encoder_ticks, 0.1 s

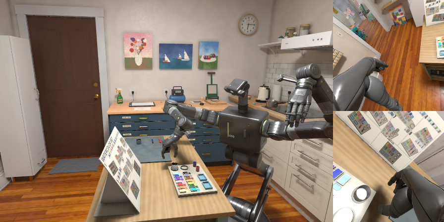R joints 124 49 -111 115 66 -87 101, 529 -245 77, -1 1 -100, 83 -56 -1, 36, tips 15 12 124, 15 82 125, 6 44 73, -10 40 63, -21 40 58. L joints 138 61 -65 95 93 -115 36, 414 343 397, 0 0 -100, -100 0 0, 96, tips 15 12 123, 21 -106 124, 4 -106 125, -13 -107 122, -28 -104 102. Torso joints 165. Base. Camera 1378 493 632, -72 -65 -23, -67 74 0
3458,2605,787,3357,2799,1062,3195,36,15,12,124,15,82,125,6,44,73,-10,40,63,-21,40,58,3623,2737,1311,3132,3105,735,2452,96,15,12,123,21,-106,124,4,-106,125,-13,-107,122,-28,-104,102,165,0,0,2048

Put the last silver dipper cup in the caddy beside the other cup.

3487,2746,765,3397,2774,1117,3057,36,15,12,124,15,82,125,6,44,74,-10,40,65,-21,40,59,3624,2736,1311,3130,3105,734,2451,96,15,12,123,21,-106,124,4,-106,125,-13,-107,122,-28,-104,102,165,0,0,2048
